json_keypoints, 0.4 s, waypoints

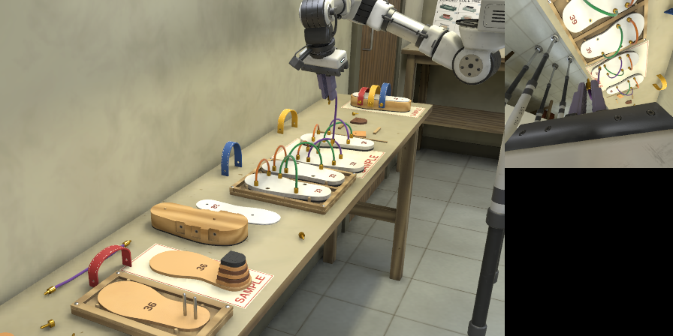R 556 277 277, -7 -33 -94, 97 -22 0, 11. Base. Camera 74 1677 659, 42 -83 -37, -89 -45 0
{"arm": {"points": [565.2, 316.7, 390.1, 541.4, 280.0, 277.4, 571.2, 273.1, 277.5]}, "base": [0.0, 0.0, 0.000]}

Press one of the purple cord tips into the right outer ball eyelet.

{"arm": {"points": [562.3, 325.2, 387.7, 544.2, 285.8, 275.3, 563.8, 281.8, 275.4]}, "base": [0.0, 0.1, 0.000]}
